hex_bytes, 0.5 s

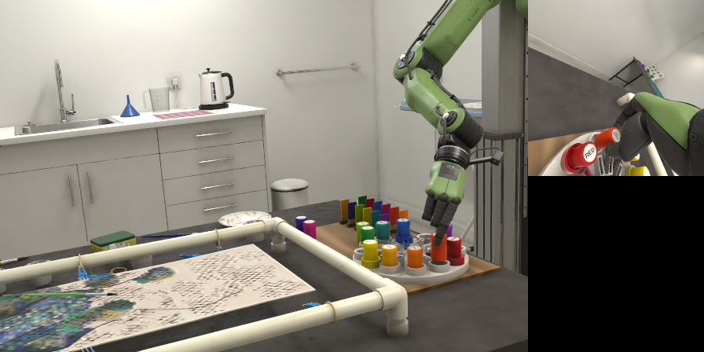R 300 362 1064, -28 96 0, -33 -9 -94, 14, tips 15 26 124, 16 65 125, 7 45 63, -10 43 56. Base. Camera 450, -2 21 98, 100 7 0

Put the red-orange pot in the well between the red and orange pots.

8467F38E981380F7BCFFF800800800800800800800800800800800800800800800
